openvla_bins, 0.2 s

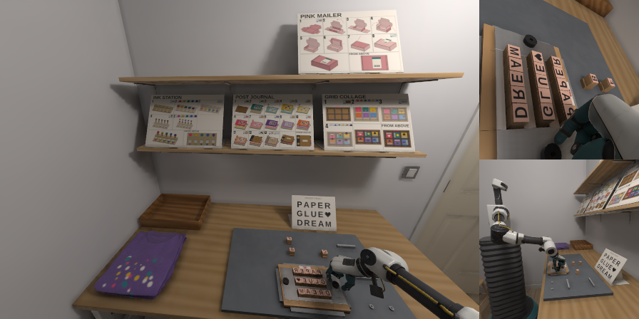R 388 492 636, 1 93 38, -76 -24 61, 18, tips 15 24 125, 15 70 126, 6 43 74, -10 40 66, -21 39 59. Base. Camera 757, 0 -93 -37

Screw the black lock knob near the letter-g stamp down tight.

128 128 128 126 68 104 47 128 128 128 128 128 128 128 128 128 128 128 128 128 128 128 128 128 128
